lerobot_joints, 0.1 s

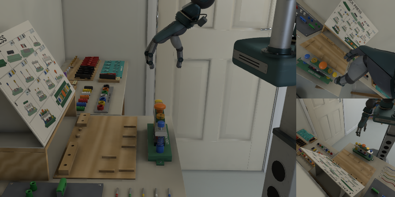R joints -71 14 138 -7 0, 182 403 258, -2 -5 -100, 32 94 -5, 71, tips 15 4 124, 24 90 126, 7 90 126. Torso joints 770. Base. Camera -808 759 558, 89 -27 -37, -28 -96 3
{"j1.pos": -71.1, "j2.pos": 14.2, "j3.pos": 138.1, "j4.pos": -6.6, "j5.pos": 0.1, "grip.pos": 73, "thumb_x.pos": 15.2, "thumb_y.pos": 4.2, "thumb_z.pos": 124.2, "index_x.pos": 23.5, "index_y.pos": 89.5, "index_z.pos": 125.6, "middle_x.pos": 6.9, "middle_y.pos": 90.0, "middle_z.pos": 125.6, "t1.pos": 770.5, "forward.pos": 0.0, "left.pos": 0.0, "turn_left.pos": 0.0}

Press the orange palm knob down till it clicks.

{"done": true}
